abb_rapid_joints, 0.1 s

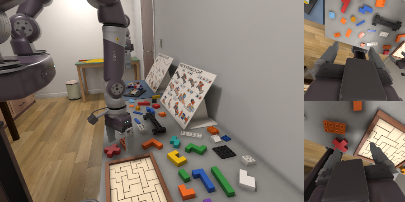R joints -4 50 36 101 -1 -6 -23, 345 -167 69, -1 0 -100, 48 -88 -1, 94. L joints 6 31 16 93 0 39 -6, 480 232 291, 0 0 -100, 0 -100 0, 94. Torso joints 844. Base. Camera 274 -712 447, 32 87 -37, 93 -36 -3
T_ROB_R: MoveAbsJ [-4.3,49.9,35.8,100.8,-0.7,-6.0,-23.4], vmax, fine, tool0;
T_ROB_R: g_MoveTo 94.0;
T_ROB_L: MoveAbsJ [5.9,31.1,16.4,93.4,0.0,39.0,-5.9], vmax, fine, tool0;
T_ROB_L: g_MoveTo 94.0;
Set_torso [843.5];
Set_base [0.0,0.0,0.0];

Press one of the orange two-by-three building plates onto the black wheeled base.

T_ROB_R: MoveAbsJ [-3.8,50.2,35.6,100.4,-2.1,-5.7,-22.6], vmax, fine, tool0;
T_ROB_L: MoveAbsJ [5.5,31.5,16.3,93.0,-0.2,39.3,-5.3], vmax, fine, tool0;
Set_base [7.7,-13.4,1.6];
